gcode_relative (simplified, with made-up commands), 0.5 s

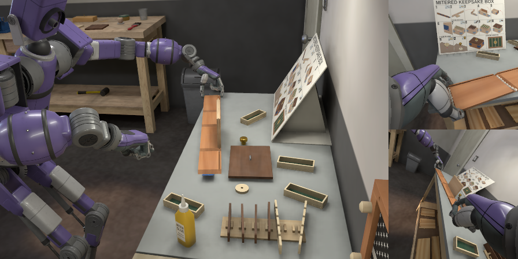R 483 -237 972, 9 16 -98, 49 85 18, 0, tips 32 78 95, 29 110 122, 6 40 64, -10 37 59. L 555 498 874, 8 -50 -86, -99 -15 0, 45, tips 15 -6 125, 16 -89 125, 6 -44 71, -10 -40 64. Base. Camera 844 -1026 1507, -22 86 -46, 98 21 -6

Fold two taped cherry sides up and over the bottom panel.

T2 G91 G1 X4.8 Y-35.7 Z89.6 A4.9 B0.9 C0.1 S30.1
T2 M100 (middle) 0.0 -0.1 -5.1
T2 M100 (ring) 0.0 -0.6 -4.2
